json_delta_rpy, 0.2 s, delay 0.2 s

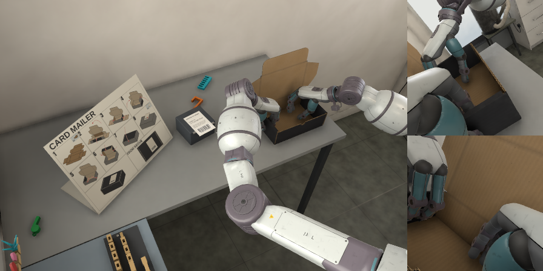R 902 -47 30, 16 25 -95, 89 39 25, 26, tips 21 33 154, 30 80 154, 6 80 154. L 877 115 39, -1 -6 -100, -3 100 -6, 3, tips 22 -47 151, 29 -70 153, 6 -71 152. Base. Camera 90 745 1081, 61 -27 -75, -41 -91 0

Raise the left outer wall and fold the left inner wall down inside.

{"right": {"position": {"x": 1.4, "y": -0.6, "z": 0.3}, "rotation": {"roll": -0.2, "pitch": -0.4, "yaw": -0.4}, "thumb": {"thumb_x": 0.3, "thumb_y": 1.6, "thumb_z": 0.0}}, "left": {"position": {"x": 1.5, "y": -0.1, "z": 0.0}, "rotation": {"roll": -0.1, "pitch": 0.1, "yaw": -0.3}, "grip": 0.00}}
